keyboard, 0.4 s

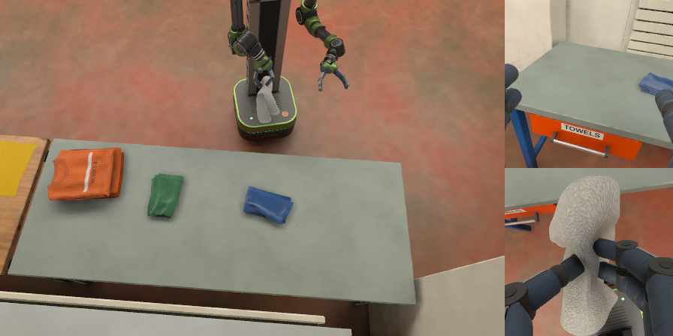R 80 1436 1088, 7 90 -44, -99 11 7, 5, tips 0 -10 142, 12 12 146, -12 12 146. L 440 1477 1115, 15 14 -98, -99 0 -15, 121, tips 0 70 146, 12 -68 147, -12 -68 147. Base. Camera 2599, 1 91 40, 100 -2 0

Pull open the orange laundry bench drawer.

R> x4 L> x1 B 30 106 -5.1
